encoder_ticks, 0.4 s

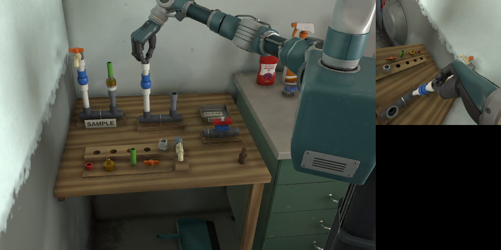R joints 79 50 -57 48 100 -84 -60, 650 -375 283, 2 1 -100, 57 82 2, 0, tips 15 41 123, 22 51 123, 6 50 121, -10 41 65, -21 39 60. Torso joints 743. Base. Camera 131 734 793, 25 -80 -54, -95 -32 3
2949,2614,1403,2593,3189,1095,1368,0,15,41,123,22,51,123,6,50,121,-10,41,65,-21,39,60,743,0,0,2048

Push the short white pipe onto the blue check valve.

2947,2611,1401,2586,3183,1087,1366,17,15,30,126,25,65,127,7,68,129,-10,40,66,-21,39,59,741,0,0,2048
